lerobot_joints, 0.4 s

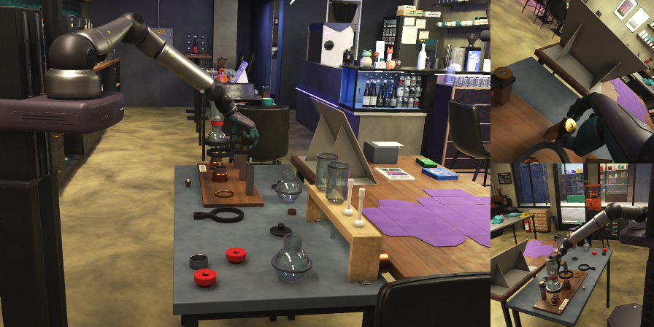R joints -81 77 -47 73 46 19 19, 481 501 150, 0 0 -100, 96 28 0, 32, tips 15 23 124, 24 70 126, 6 70 125, -10 40 66, -21 39 60. Torso joints 825. Base. Camera 597 -1229 544, -6 96 -26, 100 7 3
{"j1.pos": -81.3, "j2.pos": 77.0, "j3.pos": -46.7, "j4.pos": 72.6, "j5.pos": 46.3, "j6.pos": 18.6, "j7.pos": 18.8, "grip.pos": 33, "thumb_x.pos": 15.5, "thumb_y.pos": 23.3, "thumb_z.pos": 124.3, "index_x.pos": 23.6, "index_y.pos": 70.1, "index_z.pos": 125.5, "middle_x.pos": 5.8, "middle_y.pos": 69.9, "middle_z.pos": 125.2, "ring_x.pos": -9.8, "ring_y.pos": 40.5, "ring_z.pos": 66.4, "little_x.pos": -20.9, "little_y.pos": 39.3, "little_z.pos": 59.9, "t1.pos": 824.7, "forward.pos": 0.0, "left.pos": 0.0, "turn_left.pos": 0.0}

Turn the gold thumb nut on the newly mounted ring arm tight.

{"j1.pos": -79.0, "j2.pos": 78.3, "j3.pos": -47.0, "j4.pos": 69.0, "j5.pos": 45.6, "j6.pos": 20.2, "j7.pos": 19.2, "grip.pos": 33, "thumb_x.pos": 15.5, "thumb_y.pos": 23.5, "thumb_z.pos": 124.3, "index_x.pos": 23.8, "index_y.pos": 69.7, "index_z.pos": 125.6, "middle_x.pos": 6.0, "middle_y.pos": 69.7, "middle_z.pos": 125.3, "ring_x.pos": -9.8, "ring_y.pos": 40.5, "ring_z.pos": 66.4, "little_x.pos": -20.6, "little_y.pos": 39.4, "little_z.pos": 60.0, "t1.pos": 824.6, "forward.pos": 0.0, "left.pos": 0.1, "turn_left.pos": 0.0}
